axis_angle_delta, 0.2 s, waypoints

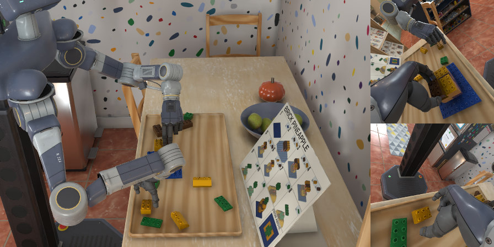R 376 -219 790, 0 0 -100, -69 72 0, 51, tips 15 1 124, 15 91 126, 6 44 74, -10 40 66, -21 39 60. L 440 23 851, -3 -2 -100, -4 100 -2, 41, tips 15 -18 124, 23 -74 125, 6 -74 125, -10 -42 56, -22 -42 51. Base. Camera 512 -1270 1734, 0 84 -54, 100 -1 -2

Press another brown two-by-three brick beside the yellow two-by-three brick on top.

right position: 0.0 0.0 0.0; gripper: 3.7; thumb: 0.1 1.2 -1.4; index: 0.0 -0.9 -1.4; middle: 0.0 0.0 0.0; ring: 0.0 0.0 0.0; little: 0.0 0.0 0.0
left position: -0.1 0.1 -1.0; rotation: -0.20 -0.80 -0.57 0.1; gripper: 2.6; thumb: 0.4 -4.1 -1.4; index: -0.2 2.1 -0.5; middle: -0.1 2.0 -0.7; ring: 0.0 0.1 0.1; little: 0.0 0.0 0.0
base: 0.0 0.0 0.0
